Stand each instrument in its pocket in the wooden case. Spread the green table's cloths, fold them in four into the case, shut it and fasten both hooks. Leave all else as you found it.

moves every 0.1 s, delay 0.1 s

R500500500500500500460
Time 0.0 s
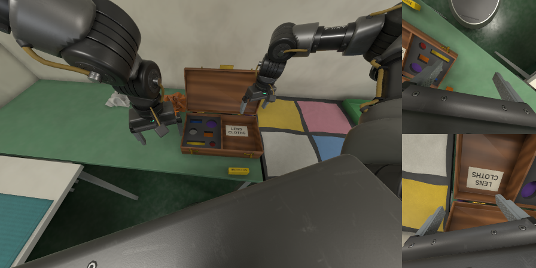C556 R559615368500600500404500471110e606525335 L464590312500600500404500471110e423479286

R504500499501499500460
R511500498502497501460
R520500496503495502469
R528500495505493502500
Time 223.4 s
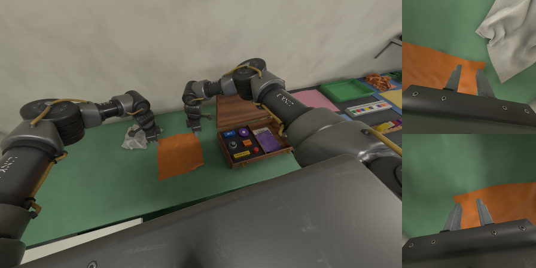C556 R488662364500600501527501404032e538561348 L433662349500600500473500596032e400564307

R509498460499502500500e512500502 L509498459
R509498460499502500500e509499502 L510498460
R508498460499502500500e507503501 L509499459499501500500e487501494
R508498460500502500500e505504500 L509499460499502500500
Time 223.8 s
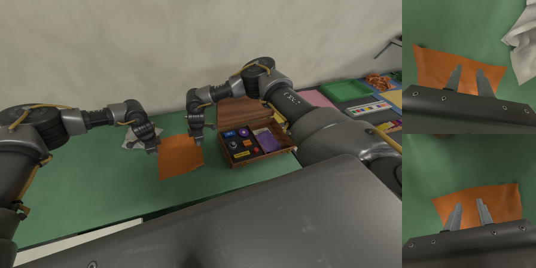C556 R491661348500600501524501403032e544560350 L436660333499600501474499597032e391565303

R508500461 L509500461
R509504462499501499500 L510503461500501500500
R508507467 L509506466
R507509472 L507509472499501500500
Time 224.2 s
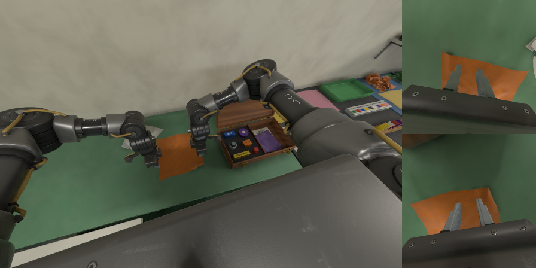C556 R495661331500600501521501402032e545563349 L440661316499600501476499597032e388566301

R506509480 L505509480
R504507486 L504507486
R502504493 L503504493
R501501497
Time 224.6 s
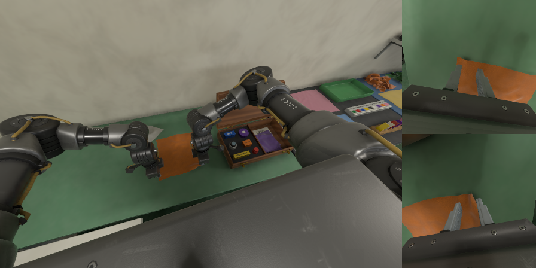C556 R497664322501600500521500402032e544568348 L443664307499600500477500597032e388570300

hold
hold
R500507499500497501500 L500507500500500499500
R500514498500494501500 L500514500
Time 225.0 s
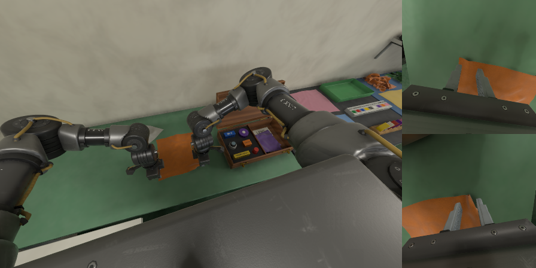C556 R497664321501600500521500402032e544568348 L443664306499600500477500597032e389571300

R500517498500495500500 L499516499
R500515500 L500514500
R500512500 L500512500
R501508500 L500509500
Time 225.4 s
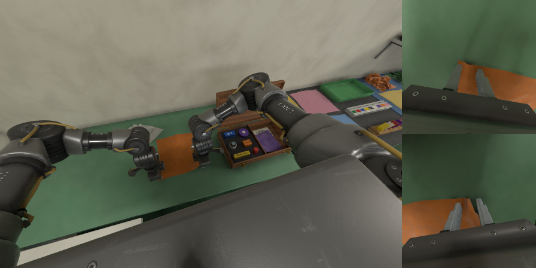C556 R497671321500600500527500404032e544573347 L443670306500600500477500597032e389575298

R500504500
R500501500
hold
hold
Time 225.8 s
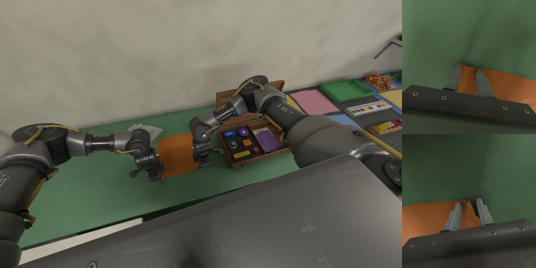C556 R497673321500600500527500404032e544574347 L443673306500600500477500597032e389577298

R500500500500500500497 L500501500500500500497
hold
R500500500500500500497
R500500500500500500497 L500502500500500500497
R500500500500500500497
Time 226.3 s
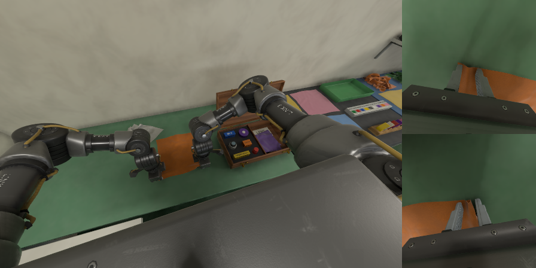C556 R497673321500600500527500404027e544574347 L443673306500600500477500597029e389577298

R500500500500500500497 L500502500500500500497
R500500500500500500497
R500501500499500500497 L500503500500500500497
R500502500499500500497
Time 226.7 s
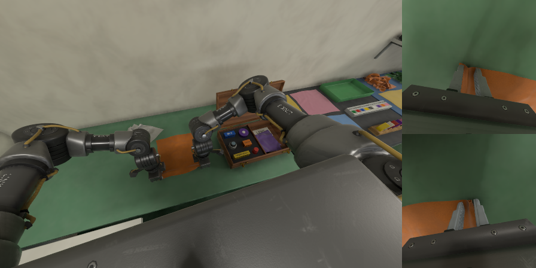C556 R497673321500600501527501404021e544574347 L443673306500600500477500597024e389577298

R500503500500500500497 L500502500500500500497
R500503500500500500497
R500503500500500500497 L500502500500500500497
R500503500500500500497 L500503500
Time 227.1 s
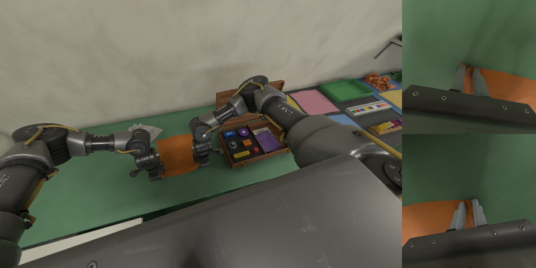C556 R497673321500600501527501404017e544574347 L443673307500600500477500597018e389577298

L500503500500500500497
R500502499499500500497 L500502500
L500502500500500500497
R500503500499500500497
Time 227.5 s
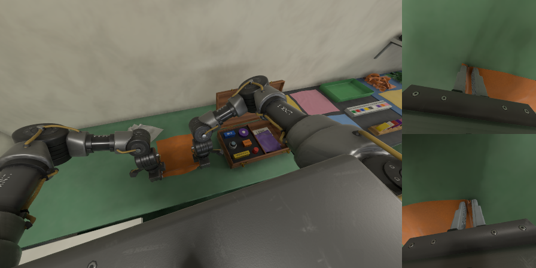C556 R497673321500600501527501404013e544575347 L443673307500600500477500597013e389577298

L500503500500500500497
R500503500500500500497
L499502500500500500497
hold
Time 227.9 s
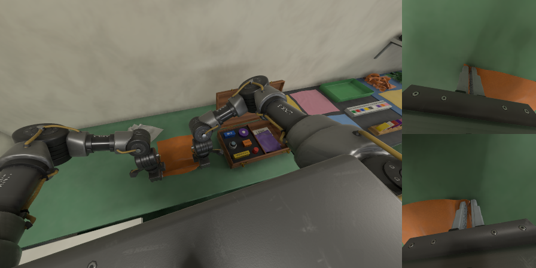C556 R497673321500600500527500404010e544575347 L443673307500600501478500597005e389577298

hold
hold
L499503500
R501502500 L499503500499500500507
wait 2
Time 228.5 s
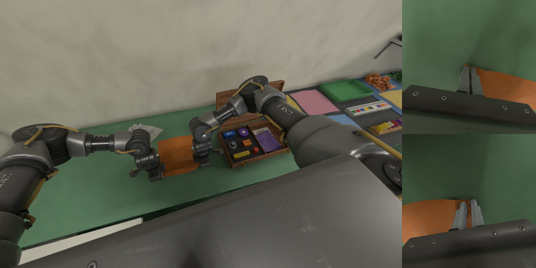C556 R497673321500600500527501404010e544575347 L443673306500600500478500597002e389577298

R500503501500500500497
R500503501500500500507
hold
R500503501500500500507
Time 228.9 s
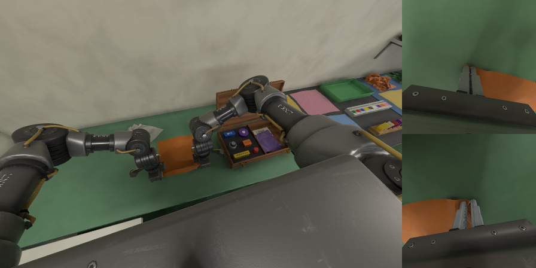C556 R497673321499600501527501404008e545574347 L443673307500600500478500597002e389577298

hold
hold
R500503500499500500490 L499503500500500500490
hold
hold
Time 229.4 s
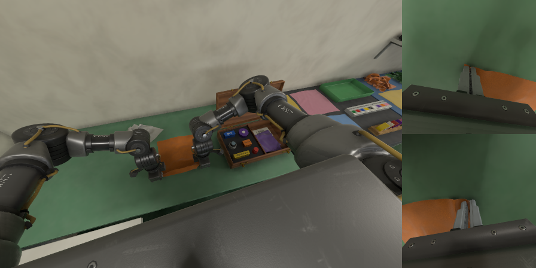C556 R497672321499600501527501404005e545574347 L443673307500600500478500597002e389577298

hold
hold
hold
hold
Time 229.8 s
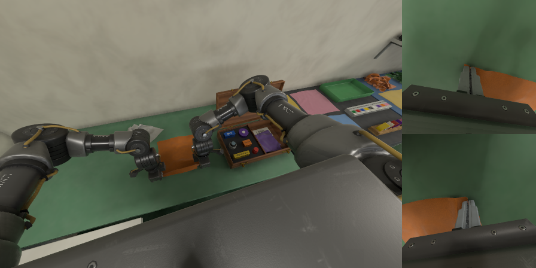C556 R497672321499600500527500404002e545574347 L443673306500600500478500597002e388577298

hold
R500500501500500499500 L499500501500499500500
R500497502 L499496502
R500492503500500499500 L499490504
R500486504 L499486505
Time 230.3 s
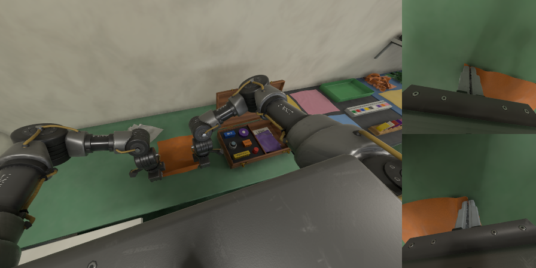C556 R497672321500600500527500404002e545574347 L443672307500600500477500597002e388577298

R499483506 L499483507500500501500
R498482508 L498481509
R498481511 L498480511e502477508
R498481511 L497481513e502472509
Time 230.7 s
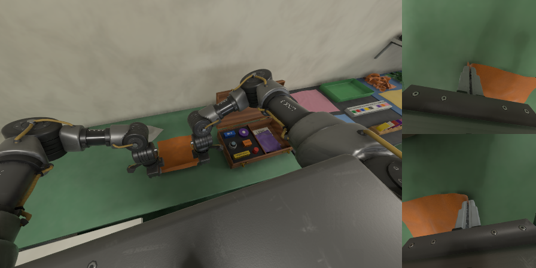C556 R497665324500600500527500404002e545569348 L442665310500600500477500597002e388572300

R497482513 L497482514e502476507
R497484514 L497484515e501483504
R497485515500501499500 L497485517
R497487516 L496487518
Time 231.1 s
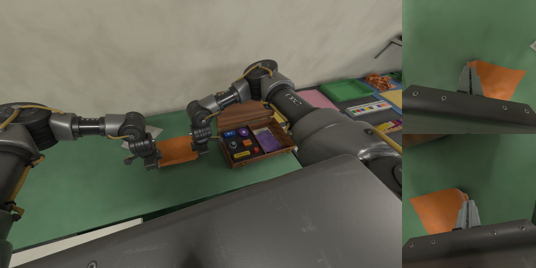C556 R496658329500600500527500404002e546562350 L441657315500600500477500597002e388562302

R496489518 L496489520
R496491520 L496492520
R496494521 L496494521
R496497521 L496497522
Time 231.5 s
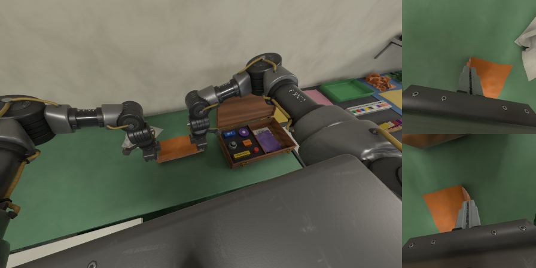C556 R494653337501600500526500404002e546558350 L440653323500600500477500597002e389558303

R496501521500501501500 L496500522
R495504521 L495504522
R496507520e495499500 L495507521
R496509518e494502499 L496509520
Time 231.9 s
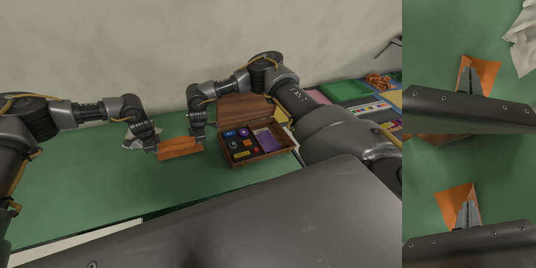C556 R492653346500600500526500403002e546557350 L438652333500600500477500597002e391557305

R496511517e495506498 L496511519
R497514516e493508498 L496513518
R498517515501501500500 L497516516
R497517514 L497517514
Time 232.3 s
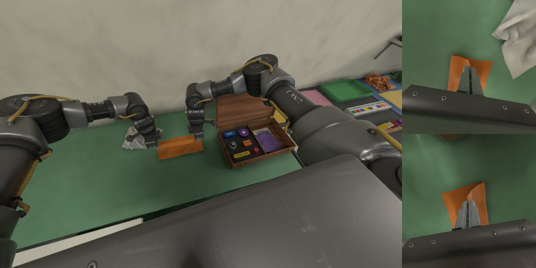C556 R491658353500600499526499403002e544559350 L436658341500600500477500597002e396560306

R497517512 L497518513
R498518510 L498519511
R499516508 L499517509
R499515505 L499515507
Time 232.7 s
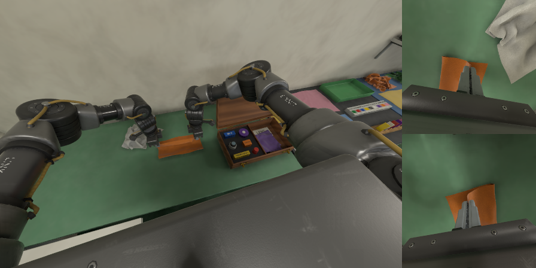C556 R490665358501600500525500403002e541564348 L435665347500600500477500597002e401565307

R499511504 L499512504
R499508502 L500508503
R500504501 L500504502
hold
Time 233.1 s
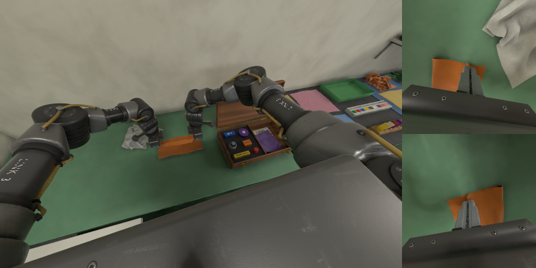C556 R489670360500600500525500403002e539567347 L435670349500600500477500597002e404568307

hold
hold
R499499500500500500512 L499501499500500500512
R499498500 L499499499
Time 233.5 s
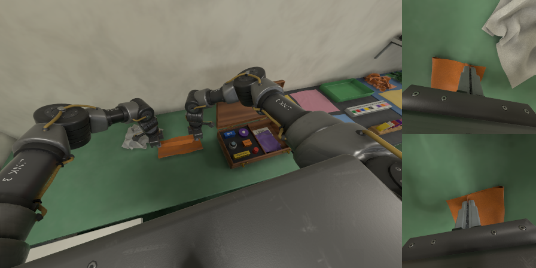C556 R490671360500600500525500403002e539568347 L435670349500600500477500597002e404569307

R499495501 L500495500
R500491501 L500491501
R501485500 L500485500
R501482498 L501482498
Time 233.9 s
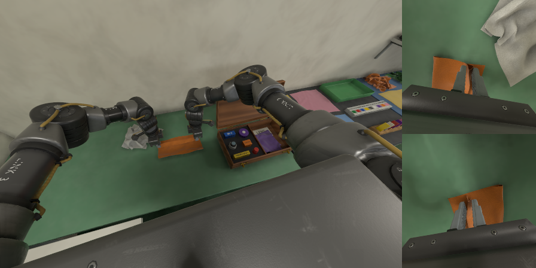C556 R489668361500600500525500403014e539566348 L434668349500600500477500597014e403567307

R501484494 L502484494
R502489490 L502489490
R504495488 L503494488
R504498488 L504498488
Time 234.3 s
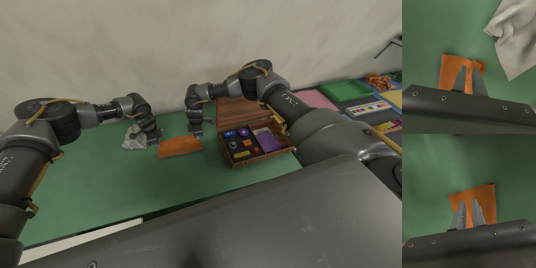C556 R490662358500600501525501403014e542562349 L435662347500600501477499597014e400563307

R503500492 L502500492
hold
R500500499
hold
hold
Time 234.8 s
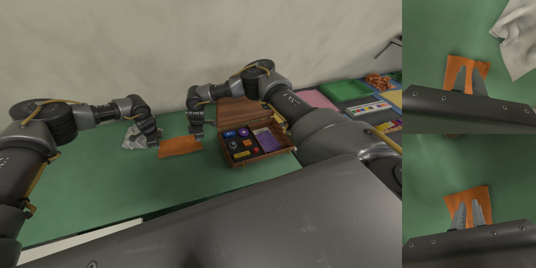C556 R491662355500600500525500403014e544562349 L436662344500600500477500597014e398563306

R499503502500501500500 L501503501
R499506505500502500500 L500506503500501500500
R498510508500502500500 L500510506
R497512510501502500500 L499513508501501500500
R497514509501502500500 L500515507501501500500
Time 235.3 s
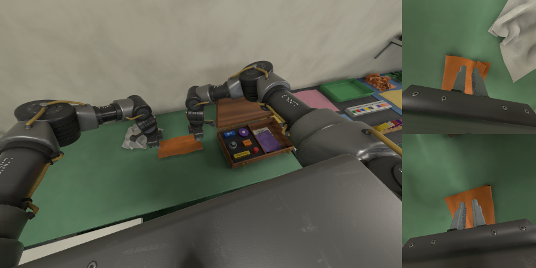C556 R491664357500600500523500403014e542564349 L436664345500600500478500597014e400565307

R499515506 L500515504
R500514503 L500513502
R500510501e498504498 L500510500
R500507500e498501499 L500507500
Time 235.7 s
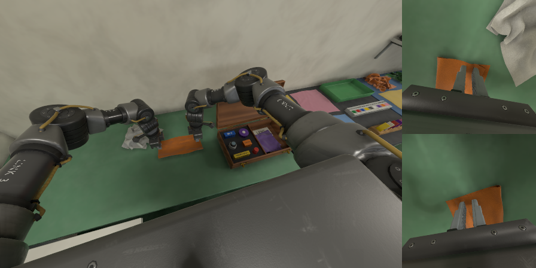C556 R490670360501600501521501402014e540568347 L436670347500600501479499598014e403569307

R500505500 L500505500
hold
hold
hold
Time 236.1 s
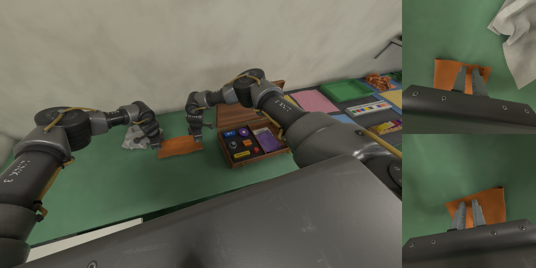C556 R490672360500600501521501402014e539569347 L436672347500600501479499598014e404570307

R500501500
R500502500 L500502500
R500503500
hold
R500503500 L500502500500501500500
hold
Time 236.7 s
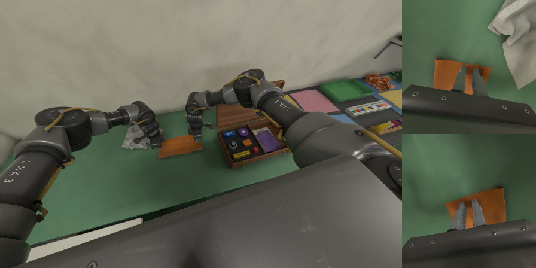C556 R490672360500600501521501402014e539569347 L436672348500600501478499598014e403571307

hold
R500503502500500501524 L499503502499500500524
R499503506 L498503507
R498503509499500501500 L498503508
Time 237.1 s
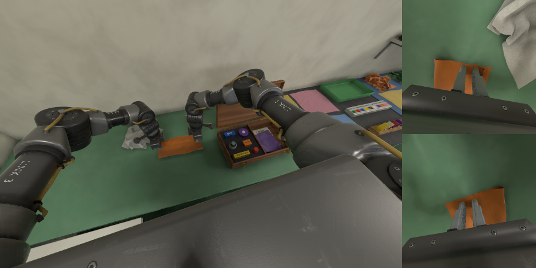C556 R490672361500600502521502402014e539569348 L436672348500600501479499598015e404571307

R498503507 L499503506
L499503504
R499503501
hold
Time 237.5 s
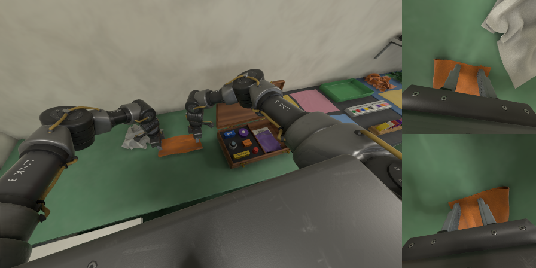C556 R489672363499600501521501402038e538569347 L435672350500600501479499598037e406571308

hold
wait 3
L499503501501499500500
hold
hold
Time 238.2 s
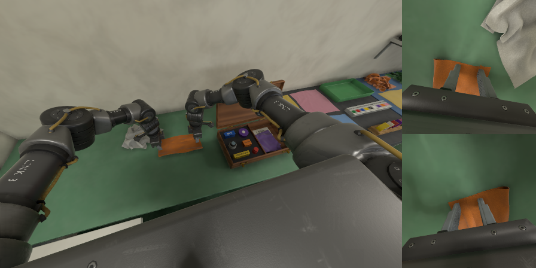C556 R489672363499600501521501402038e538569347 L435672351499600502479498598037e406571308

hold
hold
L499504503500500500522
L498504507
L498504508
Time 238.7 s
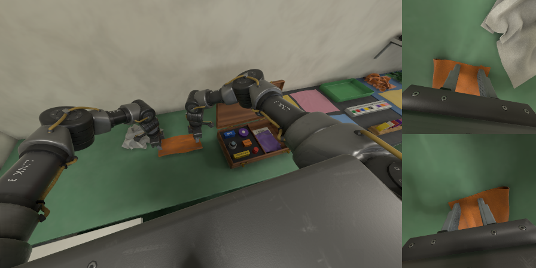C556 R489672363499600501521501402038e538569347 L435672351500600502479498598038e406571308

L499504506500500499500
hold
L500504501500500500500
hold
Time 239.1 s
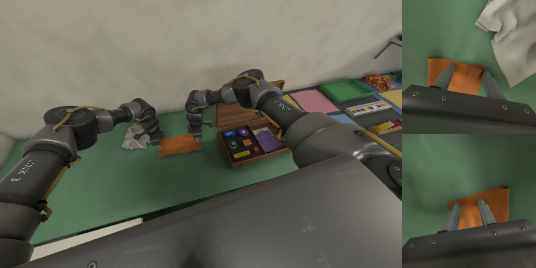C556 R489672363499600501521501402038e538569347 L435672353500600501479499598060e407571308

hold
R500499501 L500499501
R500495500 L499495500
R502491497 L499492497
